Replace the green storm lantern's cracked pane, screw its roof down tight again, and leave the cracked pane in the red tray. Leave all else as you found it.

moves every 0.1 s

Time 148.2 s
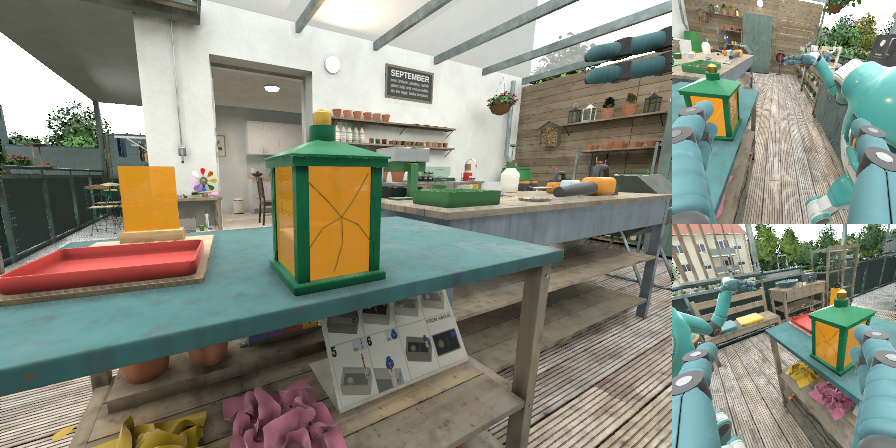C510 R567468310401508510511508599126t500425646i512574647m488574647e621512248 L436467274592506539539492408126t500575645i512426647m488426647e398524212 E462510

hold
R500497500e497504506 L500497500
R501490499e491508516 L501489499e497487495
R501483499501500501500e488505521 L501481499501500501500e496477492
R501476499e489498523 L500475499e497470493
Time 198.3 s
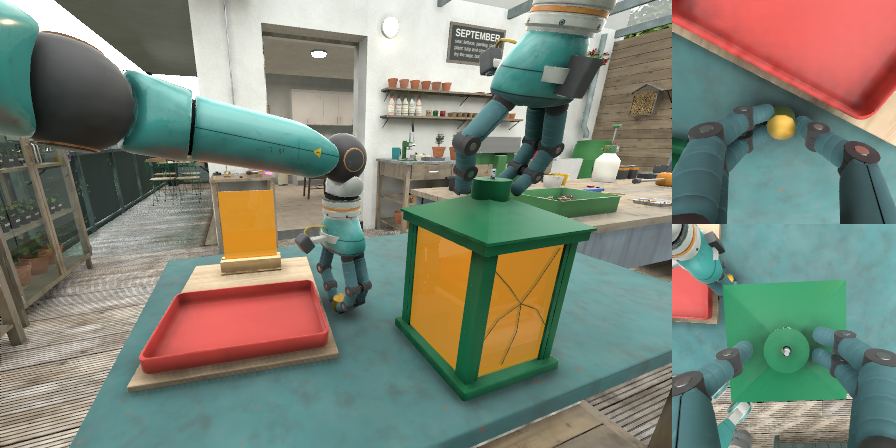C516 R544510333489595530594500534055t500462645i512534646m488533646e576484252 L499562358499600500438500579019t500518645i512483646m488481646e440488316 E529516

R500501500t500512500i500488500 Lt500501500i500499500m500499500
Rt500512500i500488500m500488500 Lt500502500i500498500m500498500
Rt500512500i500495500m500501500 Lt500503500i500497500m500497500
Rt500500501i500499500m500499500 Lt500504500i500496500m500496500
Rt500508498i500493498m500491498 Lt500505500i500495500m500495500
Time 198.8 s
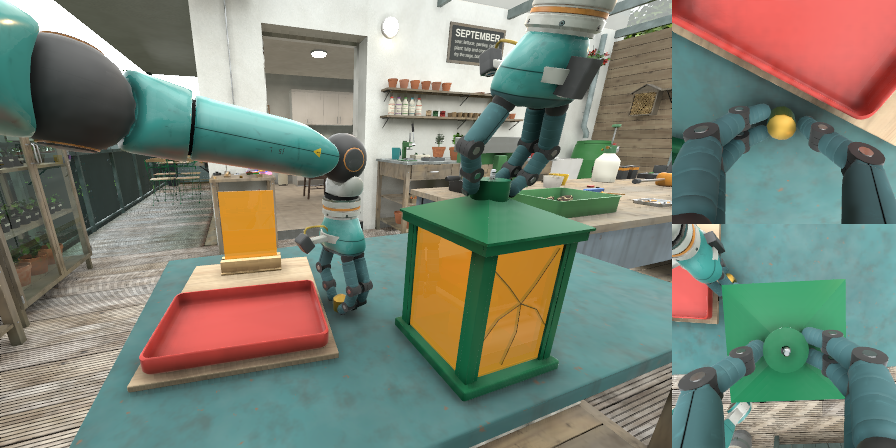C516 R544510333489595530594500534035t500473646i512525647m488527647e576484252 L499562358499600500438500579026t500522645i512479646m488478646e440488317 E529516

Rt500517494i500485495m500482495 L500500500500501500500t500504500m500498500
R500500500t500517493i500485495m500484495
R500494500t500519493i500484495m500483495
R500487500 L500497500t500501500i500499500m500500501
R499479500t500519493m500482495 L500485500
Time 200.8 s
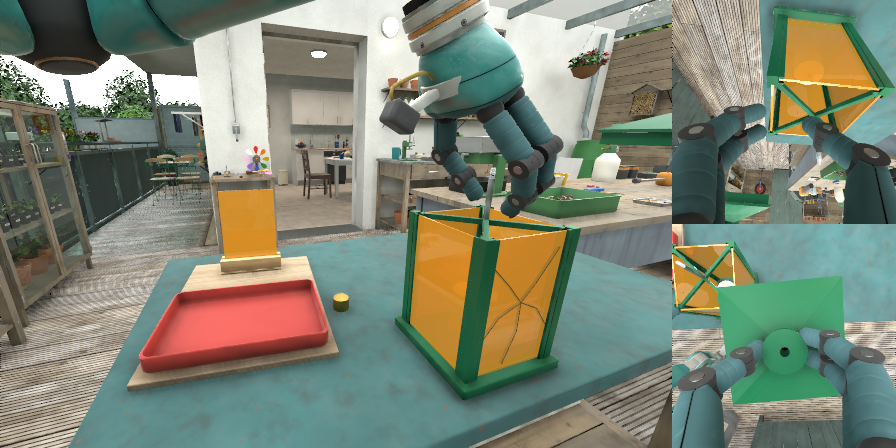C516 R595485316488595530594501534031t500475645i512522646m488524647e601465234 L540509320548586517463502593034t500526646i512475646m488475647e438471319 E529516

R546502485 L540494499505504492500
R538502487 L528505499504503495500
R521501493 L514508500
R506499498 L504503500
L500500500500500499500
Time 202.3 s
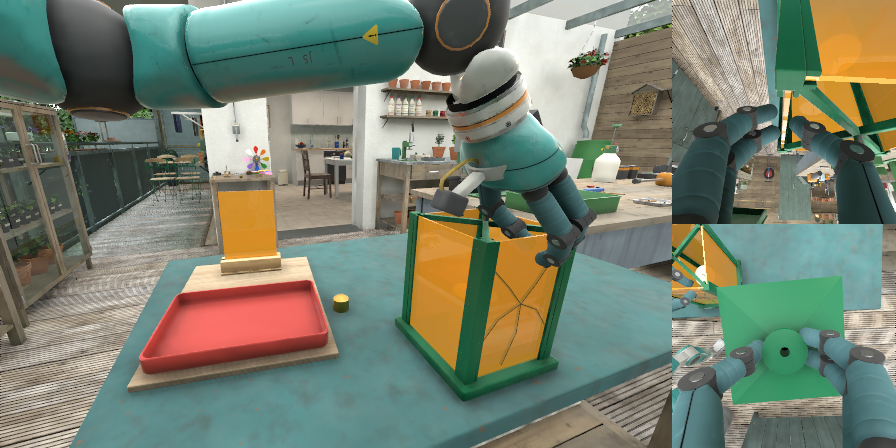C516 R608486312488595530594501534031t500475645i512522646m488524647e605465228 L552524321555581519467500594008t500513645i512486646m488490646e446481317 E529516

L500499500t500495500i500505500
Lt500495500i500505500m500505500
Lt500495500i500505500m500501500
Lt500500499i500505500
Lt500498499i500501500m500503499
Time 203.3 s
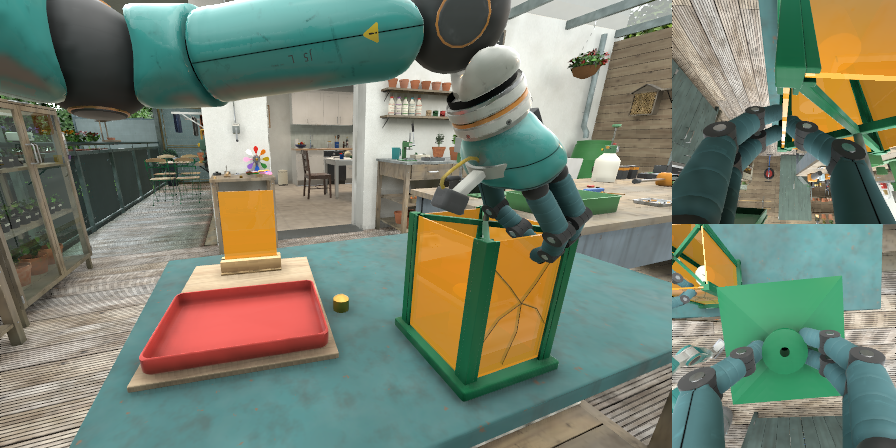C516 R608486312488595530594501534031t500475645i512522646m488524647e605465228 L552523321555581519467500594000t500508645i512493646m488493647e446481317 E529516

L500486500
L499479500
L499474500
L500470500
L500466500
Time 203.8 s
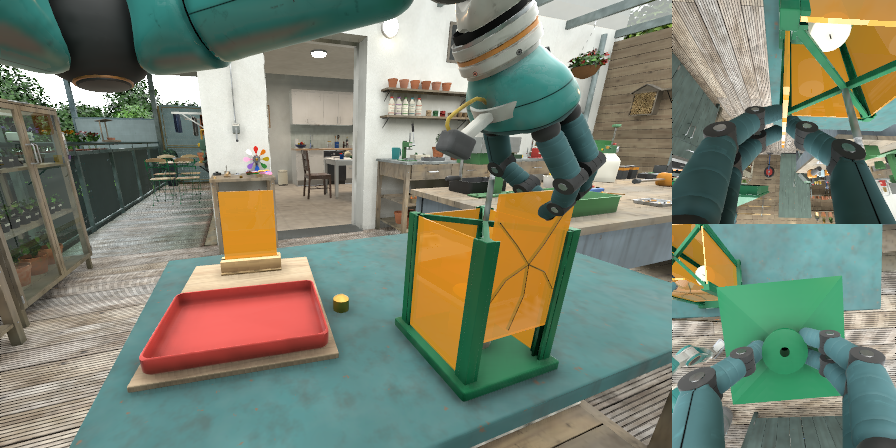C516 R608486312488595530594501534031t500475645i512522646m488524647e605465228 L552510321555581519467500594000t500508645i512493646m488493647e446475318 E529516

L500465500
L500465500
L500465501
L499465501e503477499
L499465500
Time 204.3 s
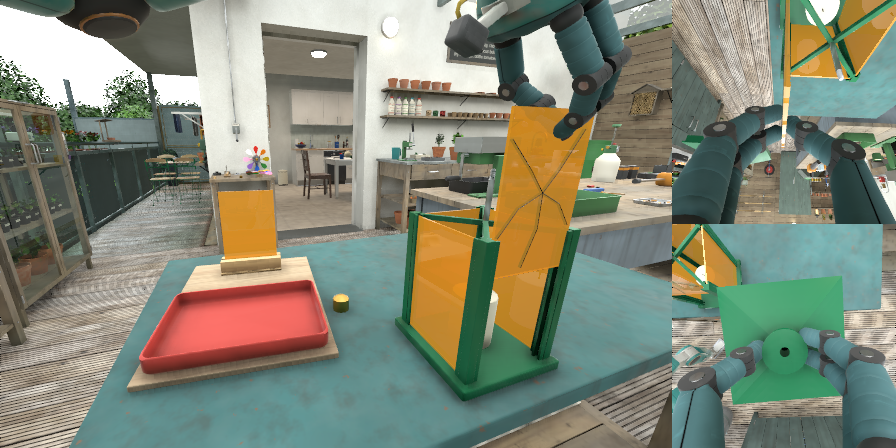C516 R608486312488595530594501534031t500475645i512522646m488524647e605465228 L551490322555581519467501595000t500508645i512493646m488493647e448464318 E529516

L499465500501500501500
L500466500
L500471500500500500500
L500482500
hold
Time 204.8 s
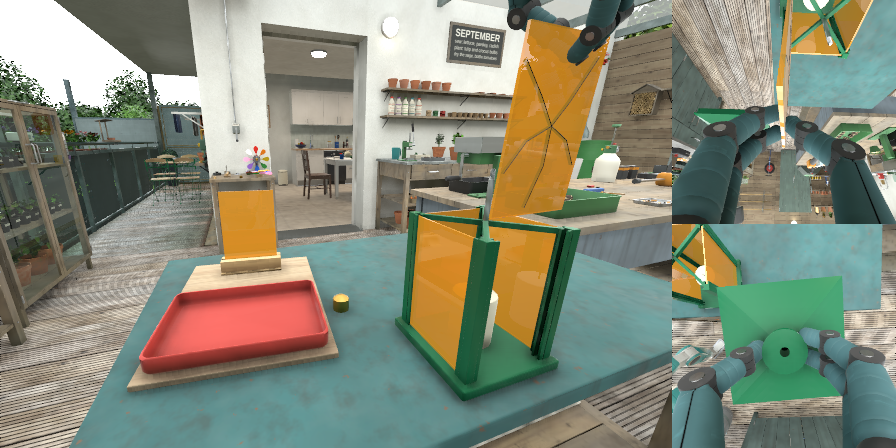C516 R608486312488595530594501534031t500475645i512522646m488524647e606465228 L551476321555581519468500595000t500507645i512493646m488493647e450455316 E529516

hold
hold
L483499496502507501500
L466497492503515502500
L454496489504520503500
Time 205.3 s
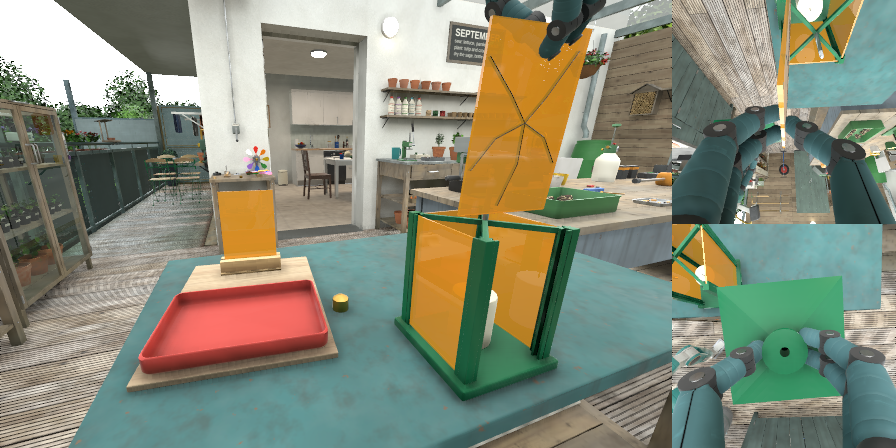C516 R608486312488595530594501534031t500475645i512522646m488524647e606465228 L542475319556582513482496598000t500507645i512493646m488493647e443456317 E529516

L449497488505523503500
L447498488505525502500
L447499490505526501500
L446503494505527500500
L447508499505528499500
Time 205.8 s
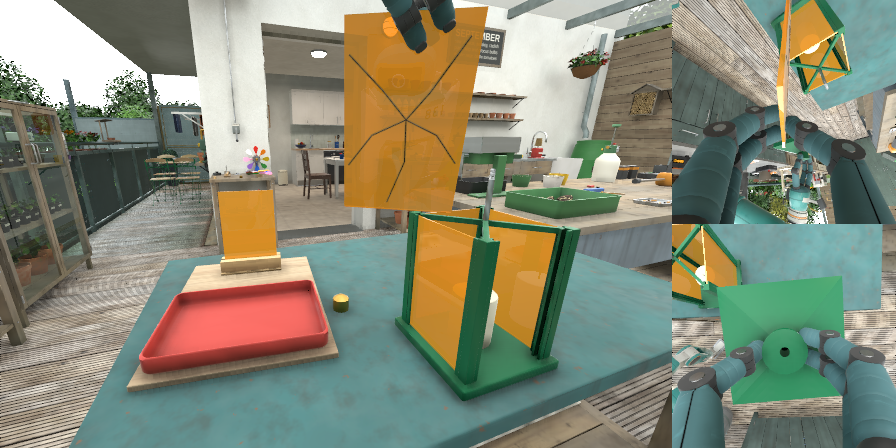C516 R608486312488595530594501534031t500475645i512522646m488524647e606465228 L512475314557582495529485594000t500507645i512493646m488493647e416460315 E529516

L448513505505528498500
L450518511506528497500
L454523517506528496500
L457527521505527496500
L461530525505526495500
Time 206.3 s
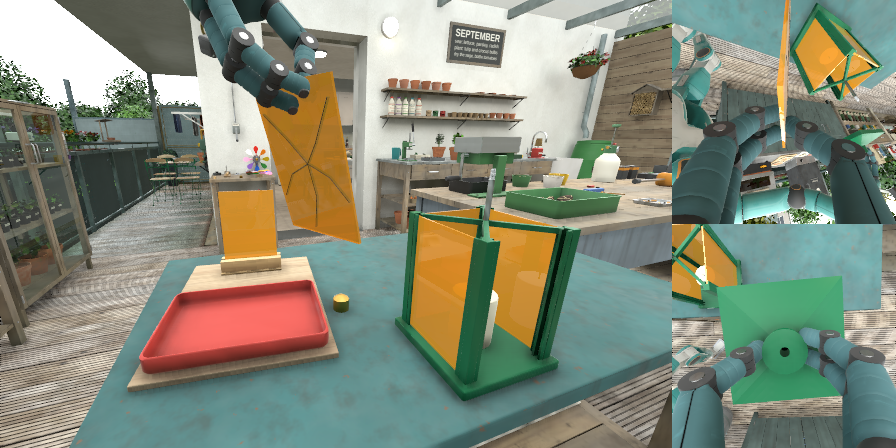C516 R608486312488595530594501534031t500475645i512522646m488524647e606465228 L487487321556579474570472566000t500507645i512492646m488493647e394469306 E529516

L464532527505525494500
L466533527505524493500
L466533527506523492500
L467533526505522491500
L469535525504521492500
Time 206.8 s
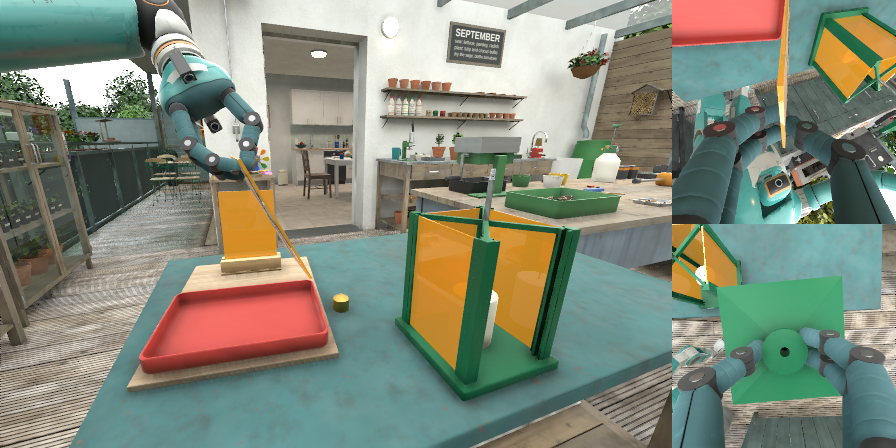C516 R608486312488595530594501534031t500475645i512522646m488524647e606465228 L468505336553573458585455528000t500507645i512492646m488493647e391479304 E529516

L479536517503515494500
L489534509503508497500
L496521503502503499500
L499506501501501500500
hold
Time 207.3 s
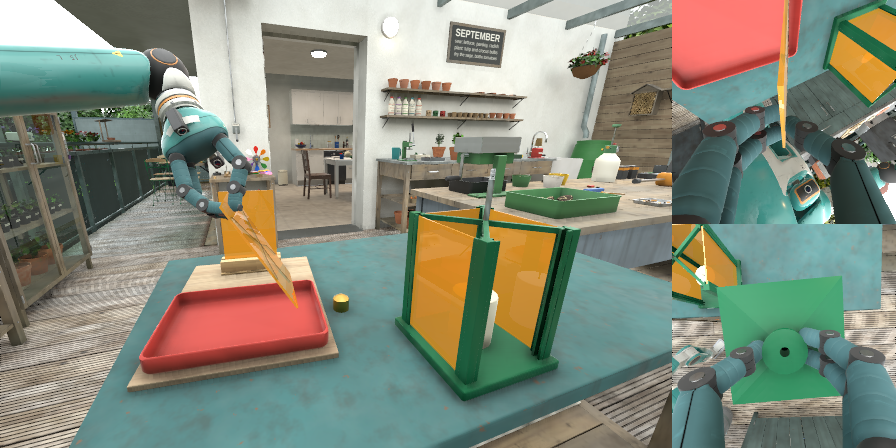C516 R608486312488595530594501534031t500475645i512522646m488524647e606465228 L463516340551572454585451517000t500507645i512492646m488493647e394486305 E529516

hold
L508510503500501498500
L515520505501503497500
L514523504501503497500
L509519503
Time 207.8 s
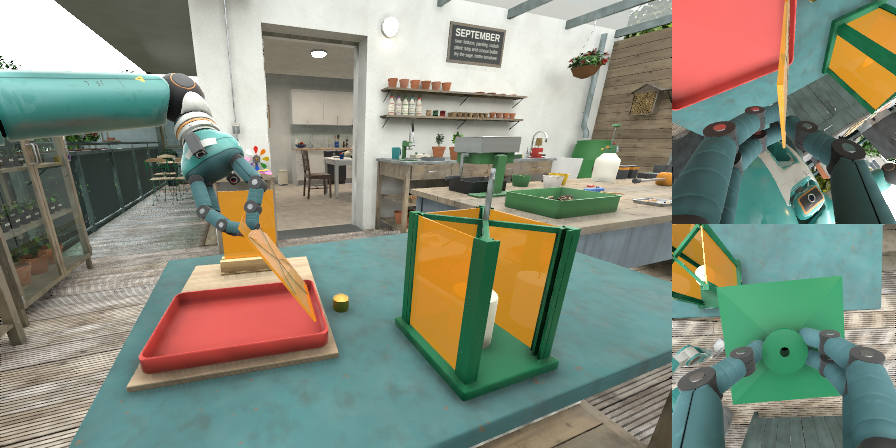C516 R608486312488595530594501534031t500475645i512522646m488524647e605465228 L468524341552571453584447514000t500507645i512492646m488493647e398490306 E529516

L504516501500500499500
L501513500t500484492i500514493
L500508500
hold
hold
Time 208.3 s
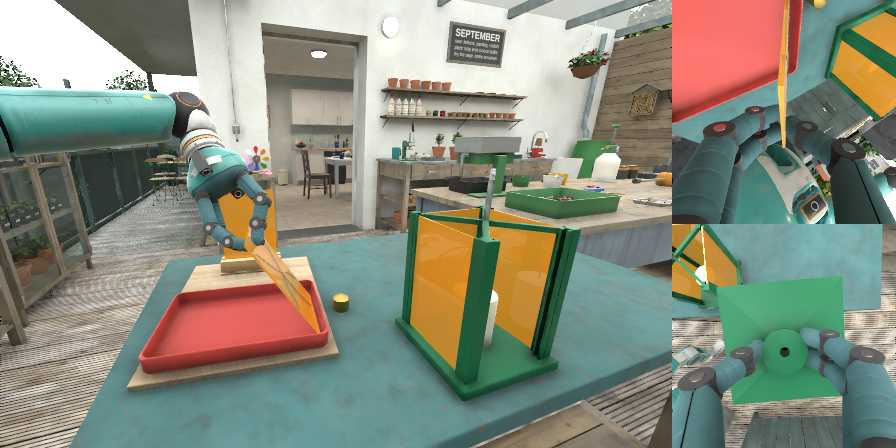C516 R608486312488595530594501534031t500475645i512522646m488524647e606465228 L469529342553571453584447514000t500507645i512493646m488493647e399493306 E529516

hold
Lt500492497i500507497m500508497
L500500500500501499500t500501500i500501500m500501500
L498502500501499499500t500501500i500499500m500498500
L495505499501497500500t500502500i500497500m500497500
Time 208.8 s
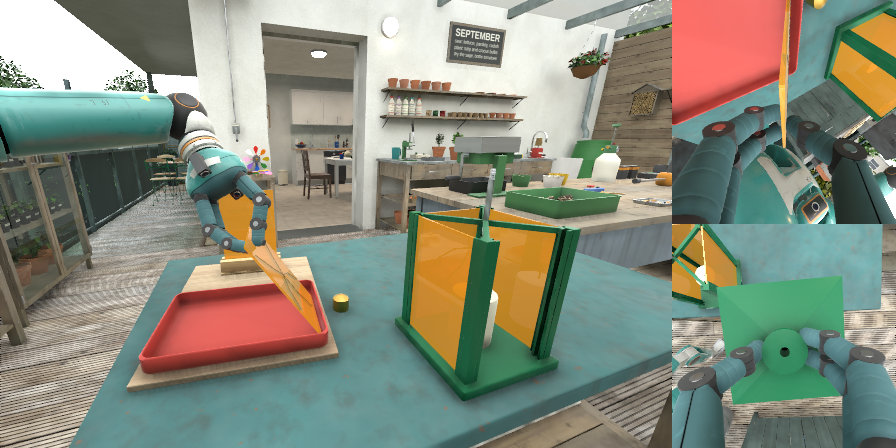C516 R608486312488595530594501534031t500475645i512522646m488524647e605465228 L468530342554571454583446515001t500510646i512491647m488492647e398493306 E529516

L490509497502495502500t500503499i500496499m500496499
L487513496503494504500t500508499i500492499m500491499
L486516496504494505500t500515500i500485500m500485499
L486519497506494506500t500521501i500478501m500479500
L486521496507494507500t500525500i500474500m500475500
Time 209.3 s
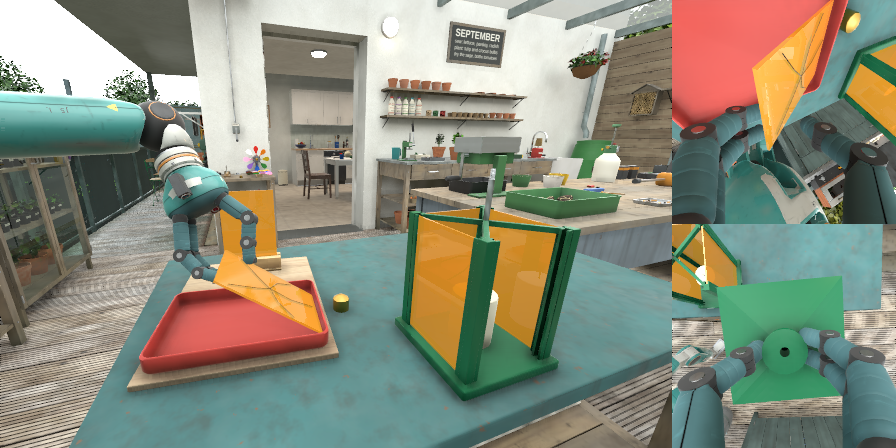C516 R608486312488595530594501534031t500475645i512522646m488524647e606465228 L461539340551579466586453520039t500528646i512472647m488473647e389493300 E529516

L487521496508494508500i500482500
L490521497508495509500
L493521497509495509500t500504500
L495519498509495509500
L497518498508496509500
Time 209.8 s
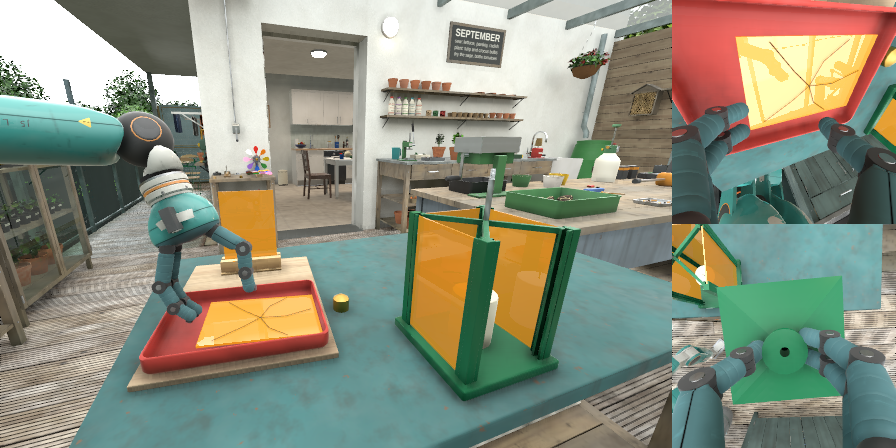C516 R608486312488595530594501534031t500475645i512522646m488524647e606465228 L456550339539591484591465522067t500543646i512459647m488458647e382490295 E529516

L499515498508497509500
L501512499508497508500
L503509500506498507500
L503507499505498507500
L503505500504499506500
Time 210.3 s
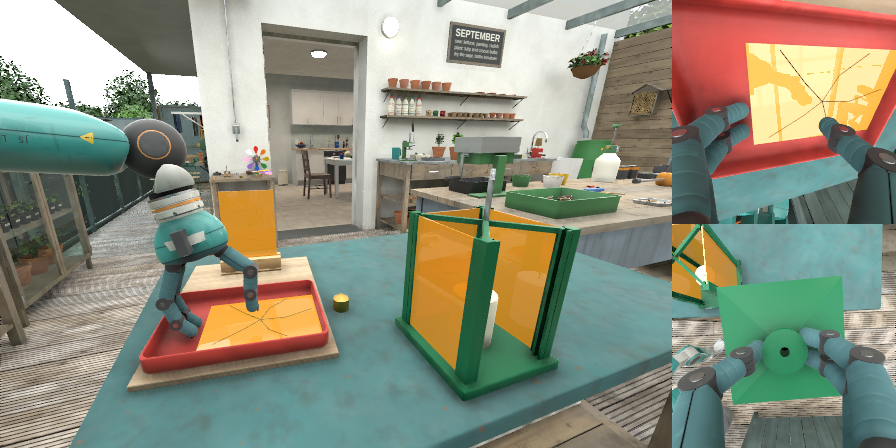C516 R608486312488595530594501534031t500475645i512522646m488524647e606465228 L457556339526597496594476522067t500543646i512459647m488458647e383490296 E529516

L503504500502499504500
L501503500500500503500
L499501500500500503500
L498500499i500499500
L497499499
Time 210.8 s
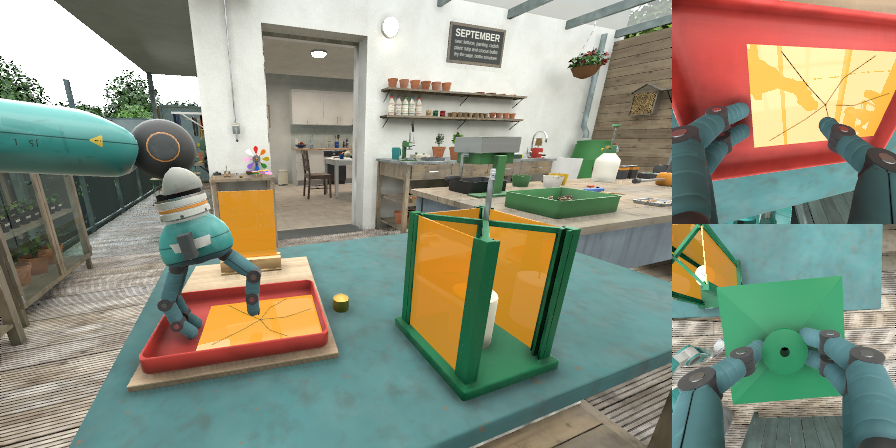C516 R608486312488595530594501534031t500475645i512522646m488524647e606465228 L457557339521598498595480522067t500543646i512459646m488458647e385490297 E529516

L494498499
L493497498
L496494499
L499492500
hold
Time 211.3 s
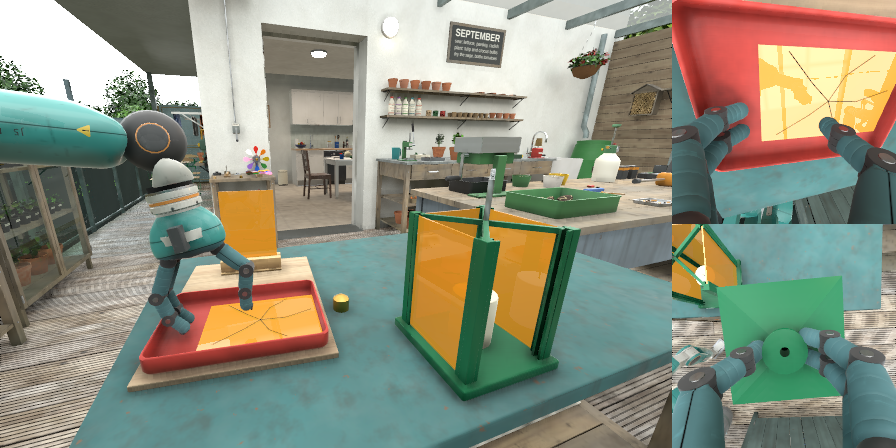C516 R608486312488595530594501534031t500475645i512522646m488524647e606465228 L455554338521598498595480522068t500543646i512458646m488458647e383488296 E529516

L500498500
hold
hold
L499484502500499500500t500496500i500504500m500504500
L499467506499495499500t500488500i500512500m500512500
L499461519498485496500t500488500i500512500m500512500
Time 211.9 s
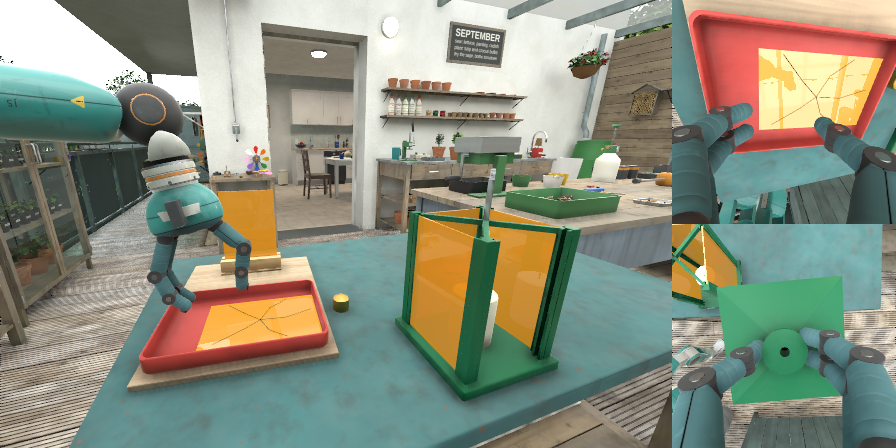C516 R608486312488595530594501534031t500475645i512522646m488524647e606465228 L454545340523597498593479529054t500536646i512465647m488465647e382484296 E529516

L497464532496474494500t500488500i500512500m500512500
L497466541494468492500t500497500i500502500m500503500
L497467544492465491500t500491498i500507499m500507499
L497468546491464490500t500497500i500501500m500502500
L497468546491464490500t500492498i500506499m500506499
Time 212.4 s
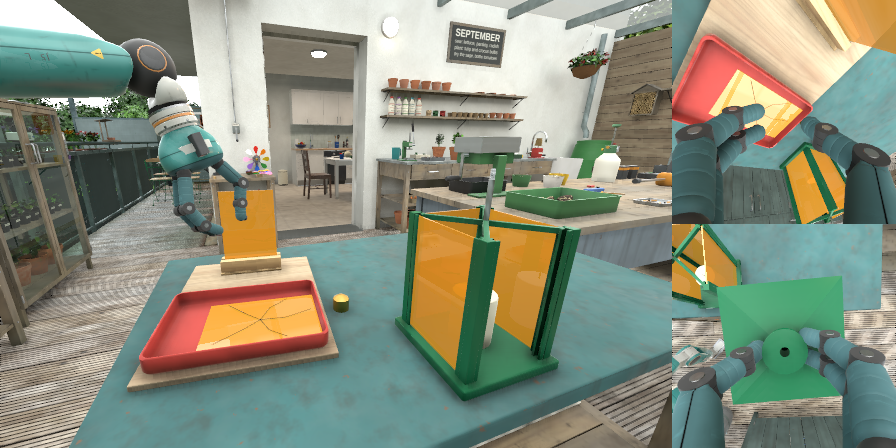C516 R608486312488595530594501534031t500475645i512522646m488524647e606465228 L453526364538592504553474581034t500525645i512474646m488474646e387481301 E529516

L497468545490465490500t500501500i500501500m500501500
L497468545488466489500
L498467546487466488500t500503501
L498470545487468488500
L498484537488473490500
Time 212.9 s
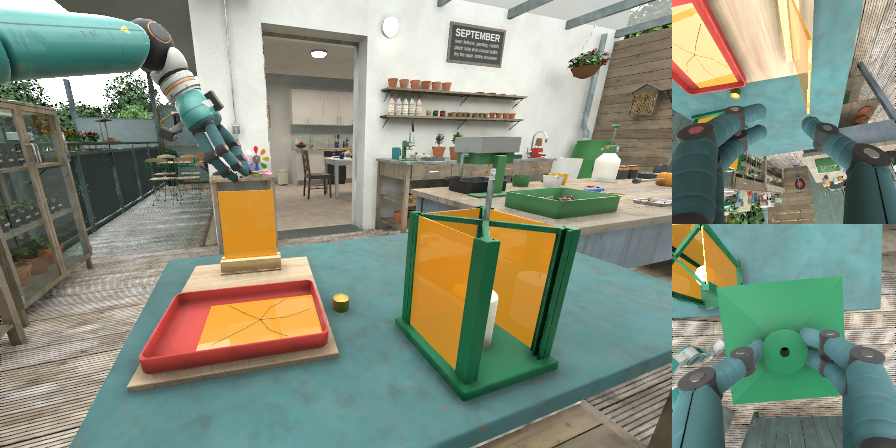C516 R608486312488595530594501534031t500475645i512522646m488524647e606465228 L452509388553584511491493599033t500526645i512475646m488476646e402477310 E529516

L498497529490479493500
L498502516495489496500
hold
L499500501501499500500
L499500500
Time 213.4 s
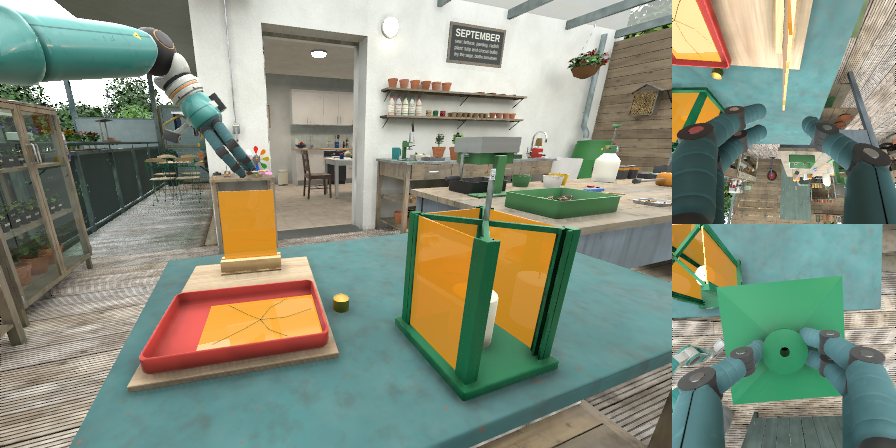C516 R608486312488595530594501534031t500475645i512522646m488524647e606465228 L452509394556582513476501597034t500526645i512475646m488476646e410475314 E529516

hold
hold
Ri500481494m500477492 L503510501t500496500i500503500m500503500
L505520502501501500500t500495500i500504500m500504500
L505523501t500495500
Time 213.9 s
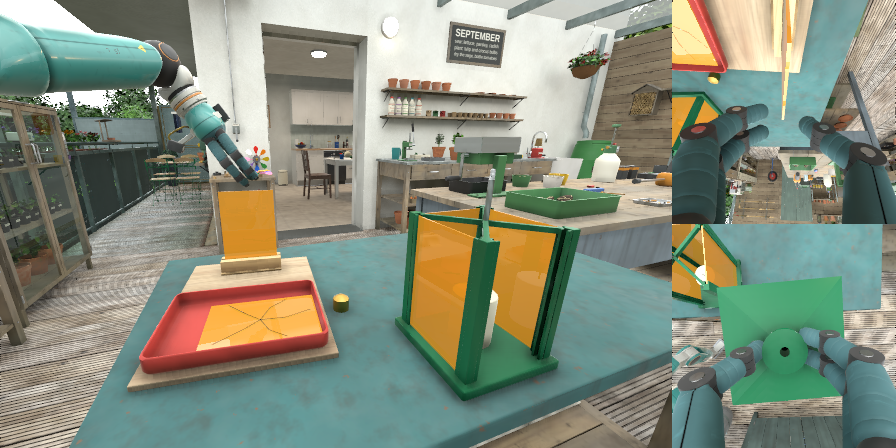C516 R608486312488595530594501534031t500475645i512522647m488524647e606465228 L453515395556582514477500597027t500522645i512478646m488478646e410477314 E529516

L503521501t500495500i500504500m500504500
L501519501t500495500i500504500m500504500
L500517500500501500500t500495500m500504500
L500510500t500495500i500504500m500504500
L500502500t500495500i500504500m500504500
